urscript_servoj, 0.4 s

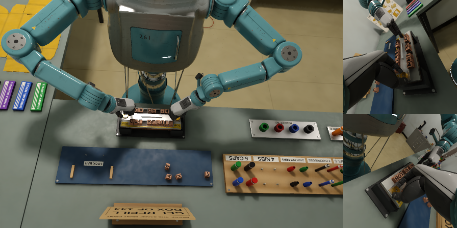R joints 84 46 -95 109 105 -54 -54, 391 -110 85, 1 -1 -100, -27 96 -1, 9, tips 14 29 124, 16 61 126, 7 45 64. L joints 86 52 -101 125 64 -42 14, 392 105 86, 0 1 -100, -40 92 1, 7, tips 16 -31 124, 15 -63 125, 6 -44 64. Torso joints 307. Base. Camera 860 -15 1017, -46 9 -89, 0 100 10
servoj([1.4586, 0.8035, -1.6520, 1.8938, 1.8334, -0.9430, -0.9353]) # right
rq_move(231) # right
set_thumb([0.014, 0.029, 0.124]) # right
set_index([0.016, 0.061, 0.126]) # right
set_middle([0.007, 0.045, 0.064]) # right
servoj([1.5033, 0.8994, -1.7713, 2.1764, 1.1091, -0.7314, 0.2467]) # left
rq_move(236) # left
set_thumb([0.016, -0.031, 0.124]) # left
set_index([0.015, -0.063, 0.125]) # left
set_middle([0.006, -0.044, 0.064]) # left
set_torso([0.307])
set_base([0.000, 0.000, 0.0000])

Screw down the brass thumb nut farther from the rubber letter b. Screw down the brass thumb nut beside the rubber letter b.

servoj([1.4617, 0.9194, -1.7190, 2.1529, 1.2007, -0.7333, 0.0977]) # right
rq_move(255) # right
set_thumb([0.017, 0.044, 0.120]) # right
set_index([0.018, 0.048, 0.121]) # right
servoj([1.5058, 0.8008, -1.7168, 1.9235, 1.8170, -0.8700, -0.8558]) # left
rq_move(255) # left
set_thumb([0.017, -0.045, 0.120]) # left
set_index([0.017, -0.051, 0.121]) # left
set_middle([0.006, -0.045, 0.063]) # left
set_torso([0.308])
